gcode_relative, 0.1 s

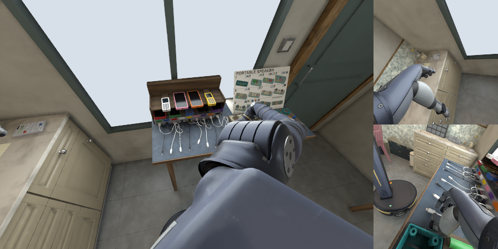R 130 -608 17, -22 26 -94, 68 73 4, 6, tips 18 32 106, 18 62 108, 7 44 75, -10 40 66, -21 39 60. L 608 60 454, 0 0 -100, -100 0 0, 96, tips 15 12 123, 21 -106 124, 4 -106 125, -13 -107 122, -28 -104 102. Base. Head -53 50. Camera 97 -62 691, 39 -51 -76, -79 -61 0

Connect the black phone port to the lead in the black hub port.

T1 G91 G1 X0.5 Y3.5 Z-4.7 A-0.1 B0.2 C-0.7 S6.4
